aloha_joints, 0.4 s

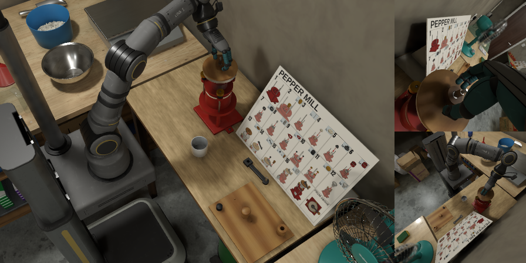R joints 6 21 30 75 -47 99 108, 492 9 277, 1 -3 -100, 4 -100 3, 44, tips 13 10 104, 18 67 106, 3 67 106. Torso joints 571. Base. Camera -64 -731 1183, 31 49 -81, 84 -53 0
[0.102, 0.369, 0.517, 1.305, -0.824, 1.736, 1.892, 0.55, 0.013, 0.010, 0.104, 0.018, 0.067, 0.106, 0.003, 0.067, 0.106, 0.571, 0.000, 0.000, 0.000]

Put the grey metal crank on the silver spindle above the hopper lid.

[0.097, 0.360, 0.518, 1.243, -0.828, 1.771, 1.813, 0.52, 0.013, 0.012, 0.104, 0.018, 0.066, 0.106, 0.003, 0.067, 0.106, 0.571, 0.000, 0.000, 0.000]
